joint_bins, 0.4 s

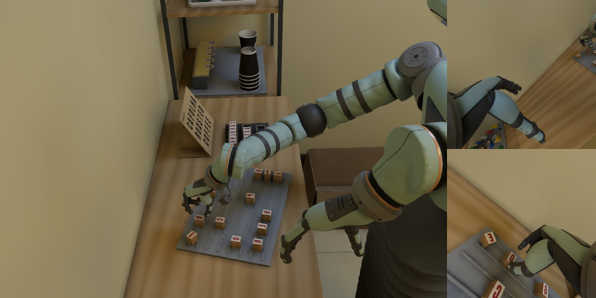R joints 61 19 -42 74 47 -99 93, 626 -76 58, 0 1 -100, 97 -25 0, 18, tips 13 18 104, 13 60 105, 5 37 62. L joints 14 111 29 122 130 -94 73, 392 325 391, 0 0 -100, -100 0 0, 81, tips 13 10 103, 18 -89 104, 3 -89 105. Torso joints 239. Base. Camera 491 738 903, 6 -78 -62, -100 -3 -6

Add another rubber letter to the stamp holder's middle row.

127 127 126 124 124 134 127 57 128 128 128 128 128 128 128 128 128 128 128 128 128 128 128 128 255 128 128 128 128 128 128 128 128 128 128 128 128 128
